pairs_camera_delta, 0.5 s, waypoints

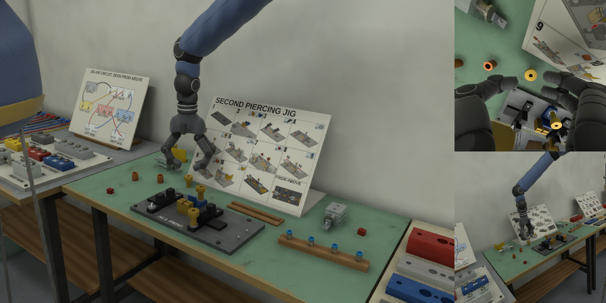R -124 49 1192, -2 94 33, 98 9 -18, 41, tips 0 -33 159, 15 31 160, -15 31 160. Base. Camera 521, 2 -94 -34

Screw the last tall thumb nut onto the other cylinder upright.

position x=-2 y=+38 z=+15 grip=-8 thumb thumb_x=+0 thumb_y=+6 thumb_z=-1 index index_x=+0 index_y=-4 index_z=-1 middle middle_x=+0 middle_y=-4 middle_z=-1 | base forward=+0 left=+0 turn_left=+0.0
